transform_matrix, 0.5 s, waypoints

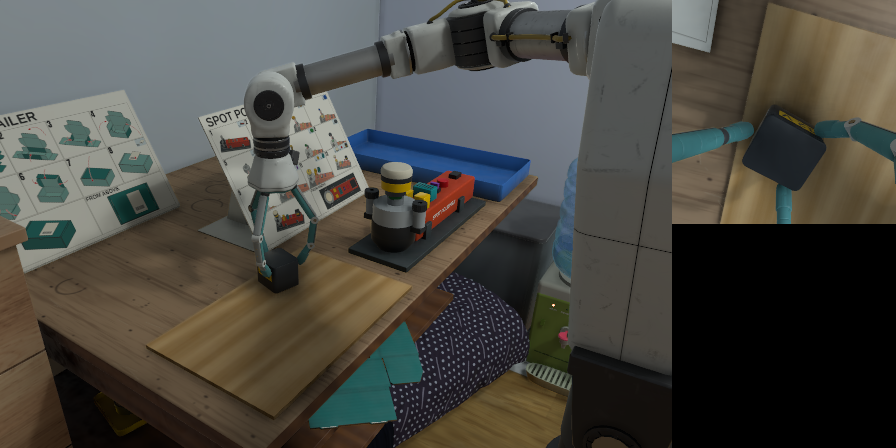R 593 -174 803, 0 0 -100, -97 24 0, 66, tips 0 -39 200, 34 19 200, -34 20 200. Base. Camera -3 468 1297, 53 -73 -44, -81 -59 0
matrix: -0.241 -0.970 -0.002 0.593 -0.970 0.241 0.001 -0.174 0.000 0.002 -1.000 0.803; gripper: 0.066; thumb: 0.000 -0.039 0.200; index: 0.034 0.019 0.200; middle: -0.034 0.020 0.200
base: 0.000 0.000 0.000

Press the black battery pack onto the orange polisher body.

matrix: -0.242 -0.970 -0.001 0.592 -0.970 0.242 0.001 -0.174 -0.001 0.001 -1.000 0.802; gripper: 0.042; thumb: 0.000 -0.016 0.195; index: 0.006 0.004 0.192; middle: -0.005 0.004 0.192
